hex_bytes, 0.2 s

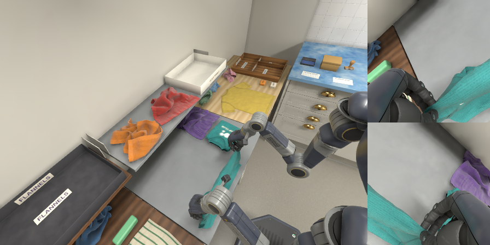R 220 811 577, 20 97 -13, -81 24 53, 0, tips 16 43 122, 21 58 125, 4 57 125, -12 53 122, -28 55 109. L 23 812 270, 20 97 -13, 82 -24 -53, 1, tips 16 -41 123, 21 -58 125, 4 -57 125, -13 -52 122, -27 -54 109. Base. Camera 978, -6 71 70, 100 8 0

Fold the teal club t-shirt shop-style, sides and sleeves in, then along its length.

7FB7AC7DF800800800FFF80080080080080080080080080080080080080080080080985D7DC800800800FFF800800800800800800800800800800800800800800800800800800
